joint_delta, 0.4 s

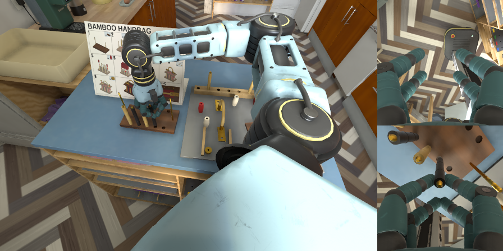R joints 92 67 -94 115 -91 87 -25, 429 -269 131, 0 0 -100, -28 -96 0, 8, tips 18 -12 130, 19 12 130, -19 5 128, -19 -5 128. L joints 155 67 -118 116 -54 109 -41, 343 279 370, 0 0 -100, 0 -100 0, 40, tips 19 28 131, 19 -28 131, -19 -28 131, -19 28 131. Torso joints 756. Base. Head -51 54. Camera 99 -56 566, 37 -45 -81, -77 -63 0

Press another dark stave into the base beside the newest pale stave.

R483497492499483481503492t500512495i500478489m500486493r500514493 L500500500500500500500501t500499500i500501500m500501500r500499500 B500500500
